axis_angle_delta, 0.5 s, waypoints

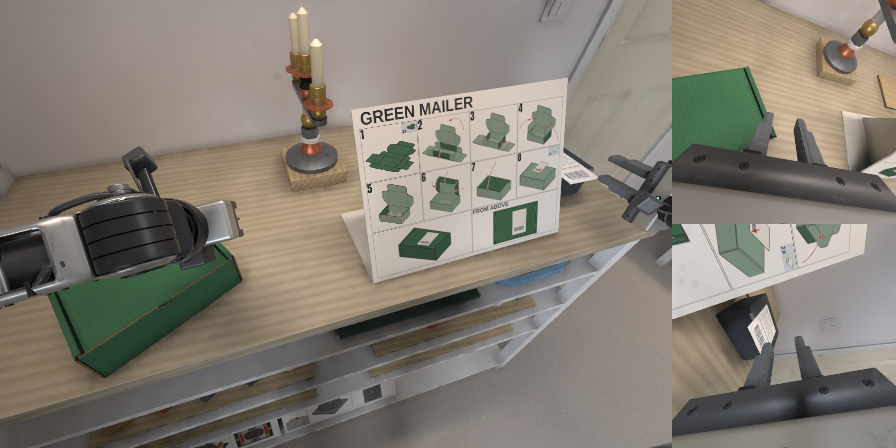R 481 -635 132, 99 -6 -16, 16 -1 99, 31. L 473 93 143, 70 -11 -70, -1 -99 14, 30. Base. Head -12 46. Camera 120 -17 483, 68 -14 -72, -21 -98 0

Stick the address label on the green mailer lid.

right position: 0.7 -1.1 -4.3; rotation: -0.01 -1.00 0.07 5.0; gripper: 2.8
left position: -0.1 0.0 0.0
base: 0.0 0.0 0.0
head: -0.1 0.0
